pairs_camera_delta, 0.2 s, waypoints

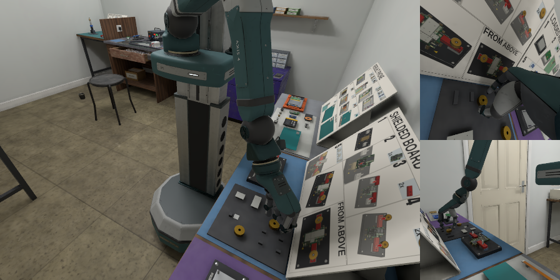R 165 201 502, -4 82 57, 45 52 -72, 22, tips 15 21 124, 15 72 126, 7 44 74. Base. Camera 483, 4 -81 -58

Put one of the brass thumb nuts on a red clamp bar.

position x=+0 y=+4 z=+2 grip=-1 thumb thumb_x=+0 thumb_y=+0 thumb_z=+0 index index_x=+0 index_y=+0 index_z=+0 middle middle_x=+0 middle_y=+0 middle_z=+0 | base forward=+0 left=+0 turn_left=+0.0
